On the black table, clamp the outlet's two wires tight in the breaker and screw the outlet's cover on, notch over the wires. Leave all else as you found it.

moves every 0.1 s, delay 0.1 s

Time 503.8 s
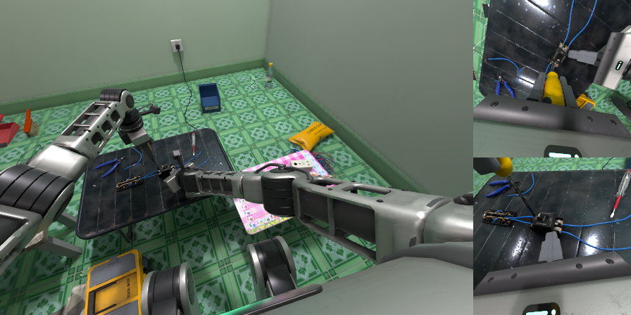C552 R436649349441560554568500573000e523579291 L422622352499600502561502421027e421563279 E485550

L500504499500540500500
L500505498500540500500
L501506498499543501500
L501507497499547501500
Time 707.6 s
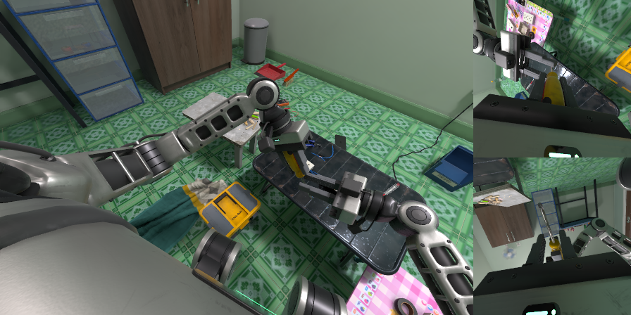C550 R545596315420522555443500418028e593586212 L542589317549580466434560545027e453574313 E526551

hold
R500500500
hold
hold
hold
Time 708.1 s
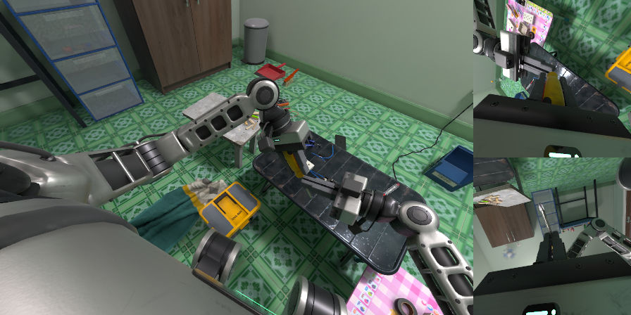C550 R545596315420522555443500418004e593586212 L542589317549580466434560545027e453574313 E526551

L500500500500500500521
hold
hold
hold
L497495502
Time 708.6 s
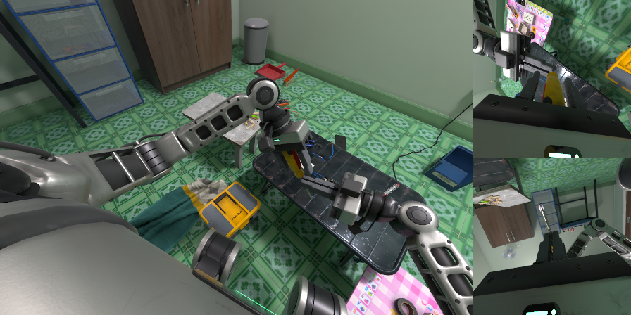C550 R545596315420522555443500418004e593586212 L542589317549580466434560545048e453574313 E526551

L491486506
R501504504498501498500 L483474512
R503511510495502494500 L474462516
R506520518491504490500 L463463516
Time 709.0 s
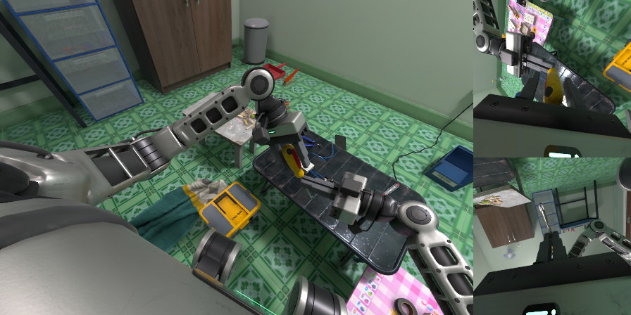C550 R545596315420524555443499418004e594585213 L538583320549580466434560545048e451572315 E526551

R510531526486506485500 L451473513e459481508
R511536531483507482500 L444485509500500500503e447483500
R512537533482508480500 L442495506
R513539534482509479500 L450501503
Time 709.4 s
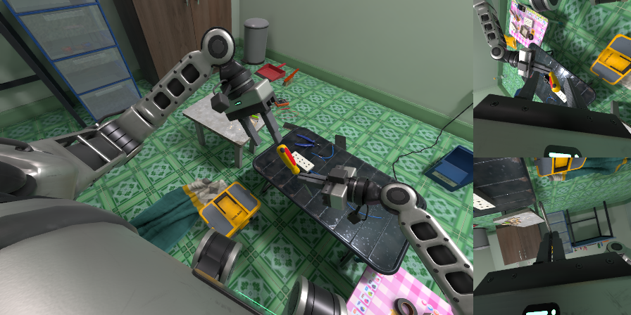C550 R549609326432550554436496423004e596582225 L518571326550580466434560545051e434564318 E526551

R514538534482509480500 L464501501
R514539530483508481500 L479501501
R512541526485507483500 L491501501
R508538518490505488500 L498501500
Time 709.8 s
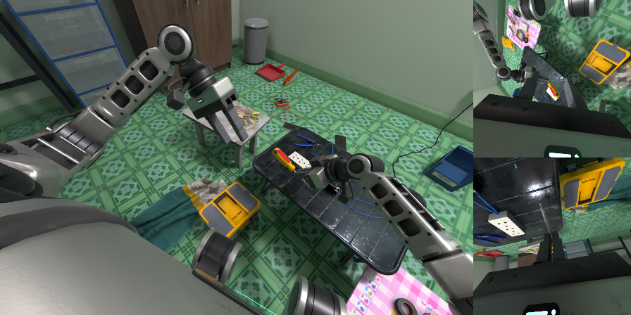C550 R555626341459581542426498433004e590576247 L501571327550580466434560545051e419562313 E526551

R503529508496502494500
R500519501
R499509499
R499502500500500501500
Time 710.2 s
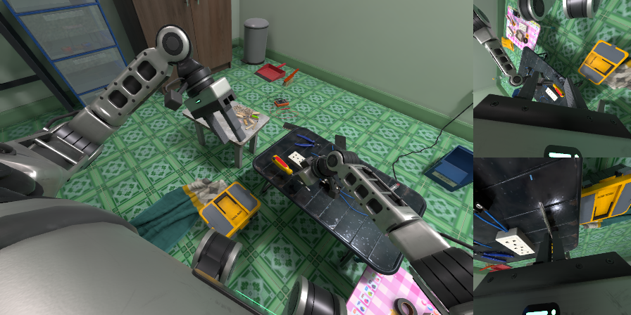C550 R557640346471589536423501436004e581574256 L500571327550580466434560545051e419562313 E526551

hold
R500499500
hold
R500501499
R500506500
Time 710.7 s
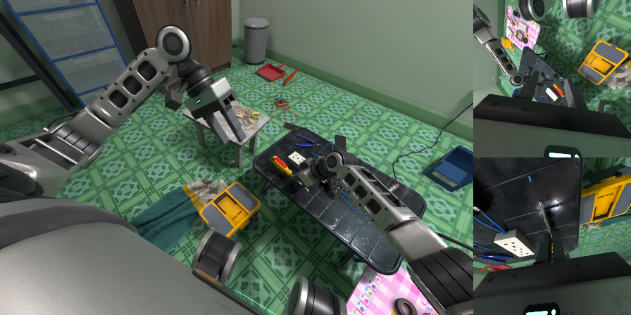C550 R557640346470589536423500436004e581574256 L500571327550580466434560545051e419562313 E526551

R500512500
R500512500
R500509500501500500500
R500505500
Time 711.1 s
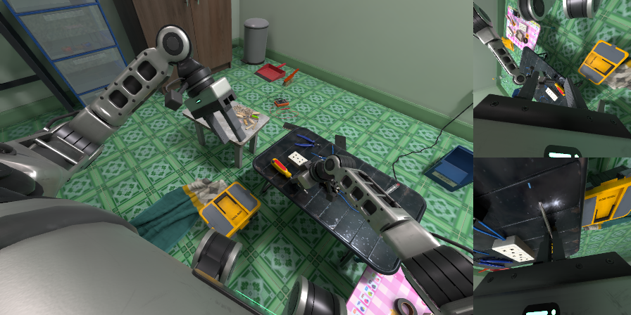C550 R557644345470589536423500436004e579574257 L500571327550580466434560545051e419562313 E526551

R500501500500500500522
R500501500
hold
hold
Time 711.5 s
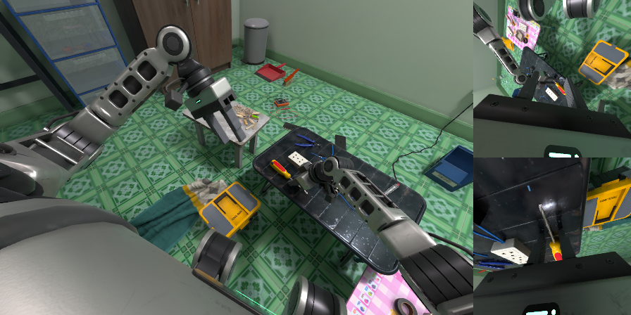C550 R557645345471589536423500436026e578574257 L500571327550580466434560545051e419562313 E526551

hold
hold
R501488499
R503475498500500500508
R504461496
